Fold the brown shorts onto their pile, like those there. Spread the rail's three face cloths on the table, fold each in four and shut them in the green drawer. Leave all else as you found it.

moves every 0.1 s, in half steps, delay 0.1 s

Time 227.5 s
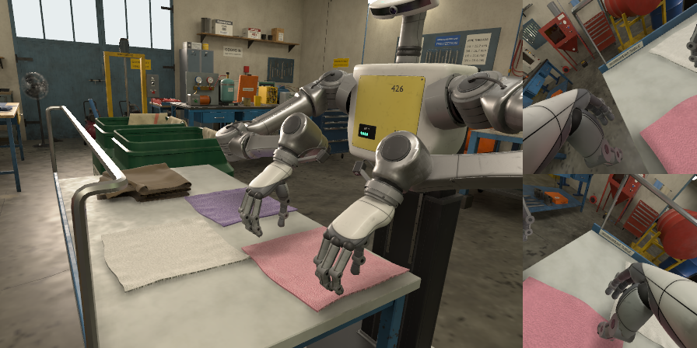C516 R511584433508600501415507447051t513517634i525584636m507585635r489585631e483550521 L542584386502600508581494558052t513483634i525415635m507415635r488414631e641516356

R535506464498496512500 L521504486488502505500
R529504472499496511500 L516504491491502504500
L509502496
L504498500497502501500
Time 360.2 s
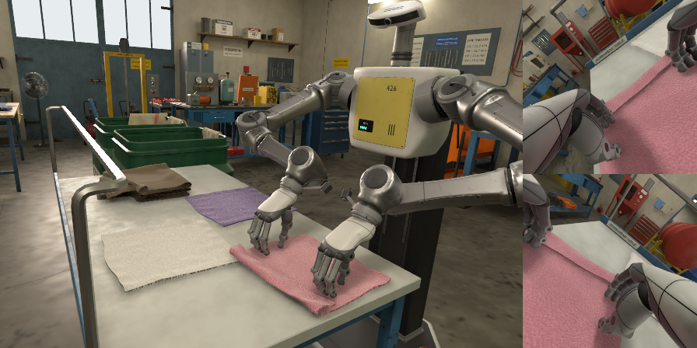C516 R513604450499600499421499438037t514524634i525578635m506578635r489578631e496542547 L544605412499600499579502562037t514476634i525423635m507423635r489422632e646531398

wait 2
R501500503 L499500502
R501502503 L499502502
R501504503 L501504503
R499504502 L501506503
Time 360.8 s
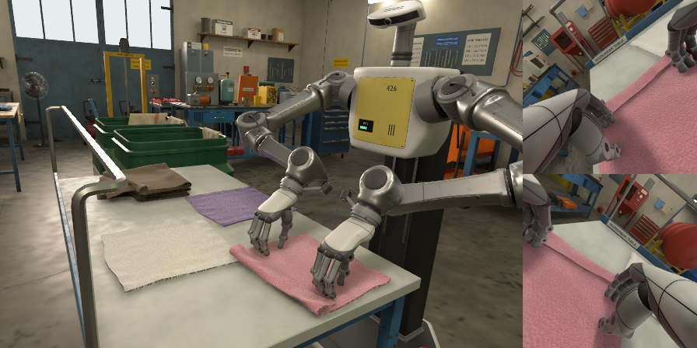C516 R513605450499600499421499438037t514524634i525578635m506578635r489578631e496543547 L544605411499600499579502562037t514476634i525423635m507423635r489422632e646532398

R501504503 L501506503
R501502503 L501506503
L501506503
R501502503
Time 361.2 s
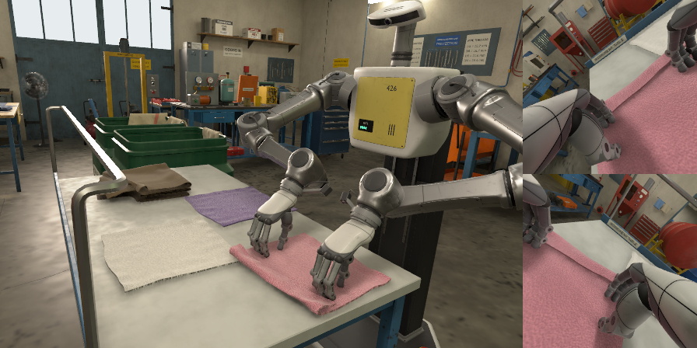C516 R513606450499600499421498438037t514524634i525578635m506578635r489578631e496543547 L544606411498600499579502562037t514476634i525423635m507423635r489422632e646533399

hold
R499502502t500501500r500499500 Lr500501500
R499502502r500497500 Lt500499500r500503500
R499504502t501510498i500496499m500498499r500495500 Lt501488498i499505499m500503499r500505500
Rt502518496i499491498m500496499 L502506501t502478495i499511498m500506499
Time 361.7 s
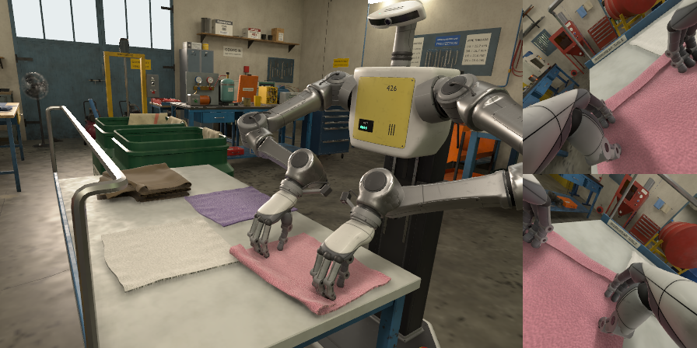C516 R513606450499600499421499438037t514524634i525578635m506578635r489577631e496544547 L544606411499600499579502562037t514476634i525423635m507423635r489424632e646533399

Rt502524494i499488498m500494499 Lt503472491i499515496m500508498r500503500
R501502503t503529489i499484496m500491498r500498500 Lt502472490i499517496m499509498r500503500
R503502504t501521491i499486496m500491498r500496500 L503504504t500484494m499508499r500505500
R503502504t499510497i499491498m500494499r500495500 Lt499494499i499507499m500504500
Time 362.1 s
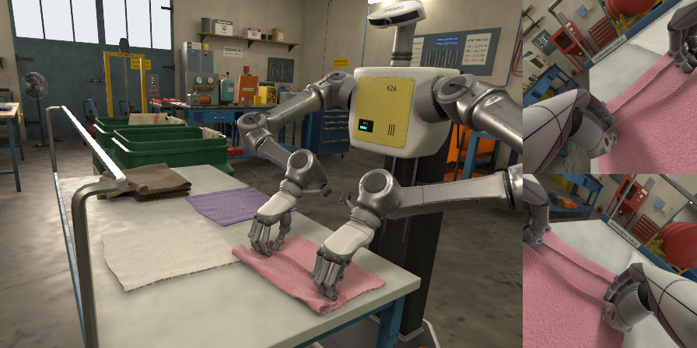C516 R513607450499600499421498438003t519549628i524566633m506570633r489573631e496544547 L544607411498600499579502562003t519452628i524435633m506431633r489429632e646533399

Rt498501500i499495499m500497500r500495500 L503504504t498498500i499505499r500505500
Rt498497502i500497500m500498501r500496500 L503506504t498502502i500503500m500501501r500504500
R501504503t498495503i500498500r500497500 Lt498505502i500502500r500504500
Rt498493503i500500501m500500501 Lt498507503i500500501
